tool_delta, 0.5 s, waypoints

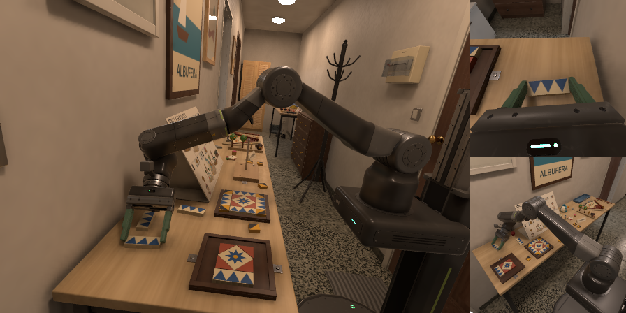R -182 368 490, 4 64 -77, -100 0 -5, 79. Camera 389, 3 29 96, 100 -9 0

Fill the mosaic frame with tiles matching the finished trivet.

R528504481495500501490
